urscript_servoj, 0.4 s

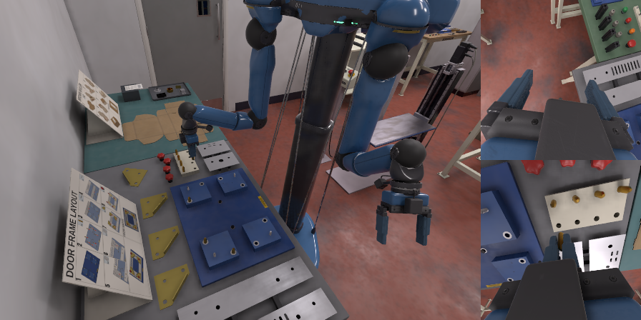R joints 37 -7 119 -1 -112 -7, 317 -396 114, -1 -1 -100, -50 -86 1, 10. L joints 37 -3 141 1 -103 -1, 394 446 287, 48 34 -81, 57 -82 0, 94. Torso joints 804. Base. Camera 956 311 861, -63 -43 -64, -58 81 3
servoj([0.6434, -0.1301, 2.0823, -0.0133, -1.9516, -0.1219]) # right
rq_move(227) # right
servoj([0.6439, -0.0451, 2.4676, 0.0193, -1.7936, -0.0255]) # left
rq_move(0) # left
set_torso([0.804])
set_base([0.000, 0.000, 0.0000])

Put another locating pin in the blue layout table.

servoj([0.2827, -0.1139, 2.0388, -0.0015, -1.9256, 0.2432]) # right
rq_move(254) # right
servoj([0.6446, -0.0448, 2.4673, 0.0205, -1.7936, -0.0258]) # left
